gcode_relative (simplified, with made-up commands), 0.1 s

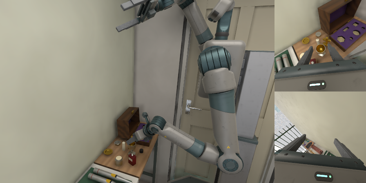R 451 353 776, 49 76 -42, 59 -65 -48, 128. L 445 230 112, 65 -28 -71, -39 -92 0, 66. Camera 83 956 661, 41 -87 -28, -90 -43 3

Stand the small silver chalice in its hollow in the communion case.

T2 G91 G1 X2.2 Y-0.7 Z-6.7
